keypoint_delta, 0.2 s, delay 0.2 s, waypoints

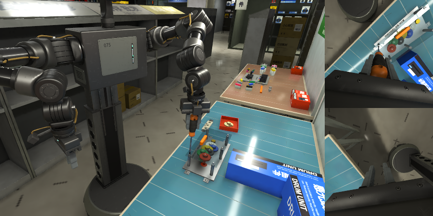R -307 480 522, 0 100 0, -70 0 72, 24. L 134 433 697, -1 100 3, 100 0 9, 32. Base. Camera 661, 1 45 89, 100 -2 0

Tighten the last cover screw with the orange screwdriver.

R502500501498500499498500499 L499502500470500495530500505 B500500499
